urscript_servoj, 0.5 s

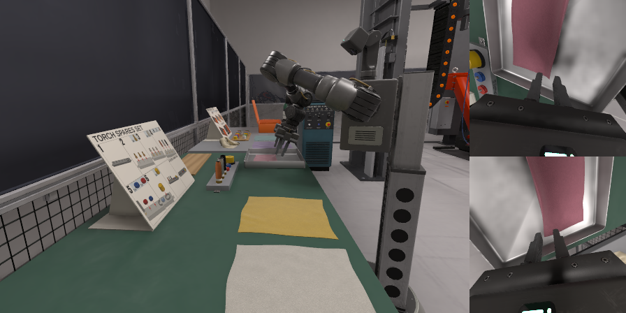R joints 116 23 -122 128 -55 -14 -100, 487 -152 67, 33 12 -94, 89 31 35, 22. L joints 117 -8 -113 123 -71 -3 147, 422 34 68, 33 11 -94, -88 -31 -35, 22. Torso joints 678. Base. Camera 63 1263 349, 44 -87 -23, -90 -44 -3
servoj([2.0225, 0.4059, -2.1351, 2.2278, -0.9673, -0.2378, -1.7447]) # right
rq_move(203) # right
servoj([2.0398, -0.1447, -1.9782, 2.1496, -1.2314, -0.0495, 2.5678]) # left
rq_move(203) # left
set_torso([0.678])
set_base([0.000, 0.000, 0.0000])

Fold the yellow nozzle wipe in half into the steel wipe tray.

servoj([2.1443, 0.3620, -2.0881, 2.0391, -1.0379, 0.2366, -1.8418]) # right
servoj([2.0973, 0.0381, -1.8708, 2.0482, -1.1697, 0.2583, 2.3266]) # left
set_base([0.000, 0.000, -0.0001])
